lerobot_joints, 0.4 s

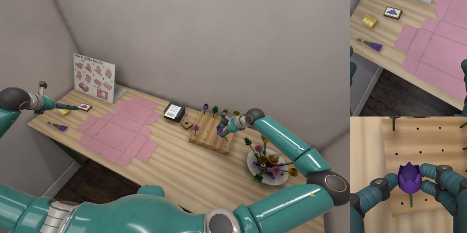R joints 92 93 -74 104 112 -56 49, 525 -301 194, 33 39 -86, 91 -38 18, 25, tips 0 -21 145, 12 21 146, -12 22 146. L joints 30 104 21 111 -95 92 -61, 457 465 386, 60 23 -77, 8 -97 -23, 126, tips 0 75 145, 12 -74 147, -12 -74 147. Torso joints 454. Base. Camera 6 -117 898, 64 7 -76, 9 -100 -2
{"right_j1.pos": 92.3, "right_j2.pos": 93.3, "right_j3.pos": -74.4, "right_j4.pos": 104.5, "right_j5.pos": 112.5, "right_j6.pos": -56.4, "right_j7.pos": 48.9, "right_grip.pos": 20, "right_thumb_x.pos": 0.0, "right_thumb_y.pos": -20.5, "right_thumb_z.pos": 145.2, "right_index_x.pos": 11.5, "right_index_y.pos": 21.0, "right_index_z.pos": 146.3, "right_middle_x.pos": -11.5, "right_middle_y.pos": 21.7, "right_middle_z.pos": 146.2, "left_j1.pos": 30.0, "left_j2.pos": 104.1, "left_j3.pos": 21.4, "left_j4.pos": 110.7, "left_j5.pos": -95.3, "left_j6.pos": 91.8, "left_j7.pos": -61.5, "left_grip.pos": 100, "left_thumb_x.pos": 0.0, "left_thumb_y.pos": 75.1, "left_thumb_z.pos": 145.5, "left_index_x.pos": 11.5, "left_index_y.pos": -74.1, "left_index_z.pos": 146.5, "left_middle_x.pos": -11.5, "left_middle_y.pos": -74.1, "left_middle_z.pos": 146.5, "t1.pos": 454.5, "forward.pos": 0.0, "left.pos": 0.0, "turn_left.pos": 0.0}

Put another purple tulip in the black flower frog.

{"right_j1.pos": 94.6, "right_j2.pos": 98.8, "right_j3.pos": -78.0, "right_j4.pos": 109.0, "right_j5.pos": 113.1, "right_j6.pos": -71.3, "right_j7.pos": 34.7, "right_grip.pos": 8, "right_thumb_x.pos": 0.0, "right_thumb_y.pos": -17.8, "right_thumb_z.pos": 143.8, "right_index_x.pos": 11.5, "right_index_y.pos": 19.2, "right_index_z.pos": 146.3, "right_middle_x.pos": -11.5, "right_middle_y.pos": 20.2, "right_middle_z.pos": 146.1, "left_j1.pos": 30.0, "left_j2.pos": 104.2, "left_j3.pos": 21.3, "left_j4.pos": 110.7, "left_j5.pos": -95.3, "left_j6.pos": 91.8, "left_j7.pos": -61.4, "left_grip.pos": 100, "left_thumb_x.pos": 0.0, "left_thumb_y.pos": 75.2, "left_thumb_z.pos": 145.4, "left_index_x.pos": 11.5, "left_index_y.pos": -74.1, "left_index_z.pos": 146.5, "left_middle_x.pos": -11.5, "left_middle_y.pos": -74.1, "left_middle_z.pos": 146.5, "t1.pos": 454.5, "forward.pos": 0.1, "left.pos": 0.1, "turn_left.pos": 0.0}
